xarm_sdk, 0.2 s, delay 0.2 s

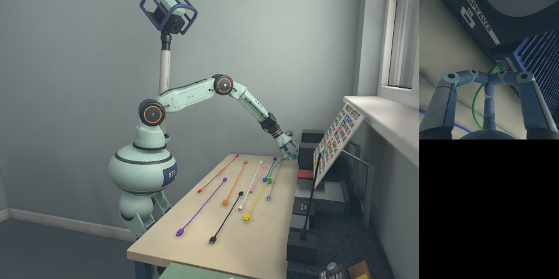R 631 376 44, 60 -3 -80, 30 -92 26, 1, tips 0 -10 133, 5 3 131, -8 5 134. Base. Camera 693 -1205 487, -32 92 -21, 95 33 -3
arm.set_servo_cartesian([631.5, 376.0, 43.9, 162.1, -32.4, 28.2])
arm.set_gripper_position(4)
arm.move_thumb(0.0, -9.6, 133.0)
arm.move_index(5.0, 2.6, 130.7)
arm.move_middle(-8.2, 5.2, 133.6)
base.move(0.0, 0.0, 0.0)

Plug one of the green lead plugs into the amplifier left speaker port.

arm.set_servo_cartesian([625.3, 375.9, 46.1, 162.0, -32.5, 28.2])
arm.set_gripper_position(0)
arm.move_thumb(0.0, -2.1, 128.3)
arm.move_index(-1.0, -0.4, 126.8)
arm.move_middle(0.8, -0.7, 126.7)
